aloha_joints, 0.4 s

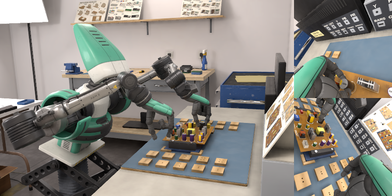R joints 136 78 -89 115 105 -72 3, 517 -246 960, 2 3 -100, 79 61 3, 18, tips 15 24 124, 15 71 125, 6 43 74, -10 41 66, -22 39 60. L joints 139 14 -104 88 82 -103 113, 593 38 924, 3 4 -100, -69 -72 -5, 9, tips 16 -30 124, 16 -64 126, 7 -45 63, -10 -43 56, -22 -42 51. Torso joints 95. Base. Camera 834 -1153 1282, -37 91 -20, 93 37 -3
[2.428, 0.244, -1.807, 1.535, 1.435, -1.796, 1.965, 0.10, 0.016, -0.030, 0.124, 0.016, -0.064, 0.126, 0.007, -0.045, 0.063, -0.010, -0.043, 0.056, -0.022, -0.042, 0.051, 2.365, 1.360, -1.561, 2.004, 1.836, -1.252, 0.046, 0.19, 0.015, 0.024, 0.124, 0.015, 0.071, 0.125, 0.006, 0.043, 0.074, -0.010, 0.041, 0.066, -0.022, 0.039, 0.060, 0.095, 0.000, 0.000, 0.000]

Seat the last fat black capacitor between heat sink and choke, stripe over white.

[2.424, 0.245, -1.808, 1.536, 1.433, -1.793, 1.968, 0.00, 0.017, -0.041, 0.121, 0.017, -0.052, 0.122, 0.007, -0.045, 0.063, -0.010, -0.043, 0.056, -0.022, -0.042, 0.051, 2.365, 1.360, -1.561, 2.005, 1.836, -1.252, 0.046, 0.19, 0.015, 0.024, 0.125, 0.015, 0.071, 0.125, 0.006, 0.043, 0.074, -0.010, 0.041, 0.065, -0.021, 0.039, 0.060, 0.095, 0.000, 0.000, 0.000]
